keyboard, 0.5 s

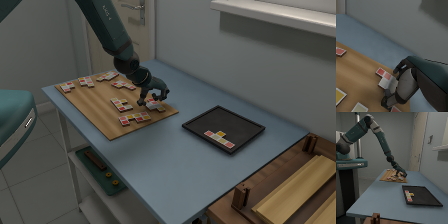R -45 492 875, -10 98 19, 86 -1 50, 34, tips 15 13 110, 15 80 111, 6 44 74. Base. Camera 518, 1 52 86, 100 -2 0

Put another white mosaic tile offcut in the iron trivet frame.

> f15 w1
